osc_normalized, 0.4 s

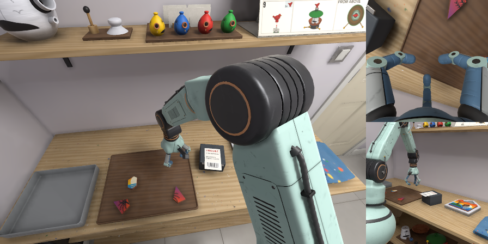R 438 186 107, 0 -2 -100, 0 100 -2, 50, tips 0 -34 135, 29 16 134, -28 17 134. Base. Head -8 45. Camera 54 199 717, 70 -10 -71, -14 -99 0

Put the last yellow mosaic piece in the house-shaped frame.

[-0.183, 0.702, -0.016, 0.014, 0.000, 0.045, 0.29, 0.000, 0.000, 0.000, 0.000, 0.000, 0.000, 0.000, 0.000, 0.000, 0.000, 0.000, 0.000, 0.000, 0.000]
